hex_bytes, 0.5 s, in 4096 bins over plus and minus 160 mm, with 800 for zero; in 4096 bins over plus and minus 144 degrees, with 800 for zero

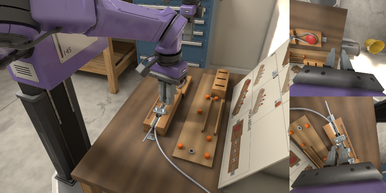R 46 390 505, 0 100 0, -80 0 61, 12. L 152 329 809, 0 100 0, 43 0 90, 20. Base. Camera 472, -3 60 80, 100 5 0

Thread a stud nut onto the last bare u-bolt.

84C7F88C7800800800FFF800800800800800800C93800800800
